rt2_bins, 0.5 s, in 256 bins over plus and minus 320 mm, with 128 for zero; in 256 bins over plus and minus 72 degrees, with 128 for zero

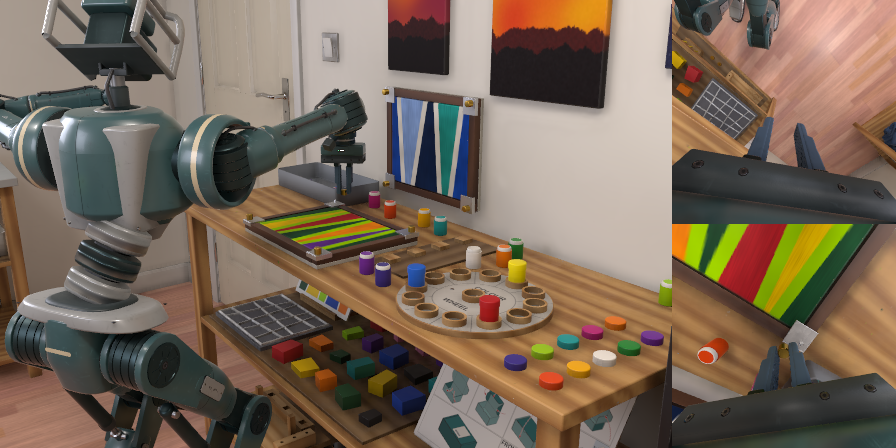R 599 -214 72, -1 0 -100, -23 97 0, 15. L 347 299 124, 0 0 -100, 1 100 0, 30. Base. Camera -1078 -998 541, 86 42 -29, 43 -90 -3

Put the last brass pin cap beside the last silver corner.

0 133 138 125 128 128 128 255 128 128 128 128 128 128 185 128 128 128
